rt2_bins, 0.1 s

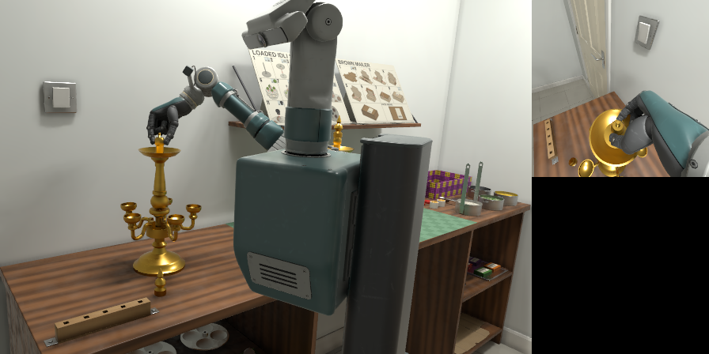R 616 -253 373, -18 47 -87, 95 32 -3, 15, tips 15 23 124, 16 61 126, 7 46 63, -10 43 56, -22 42 51. Base. Camera -235 632 534, 48 -85 -21, -86 -50 5

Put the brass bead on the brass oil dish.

0 128 128 128 128 128 128 213 128 125 128 128 130 128 128 128 128 128 128 128 128 128 128 128 128 128
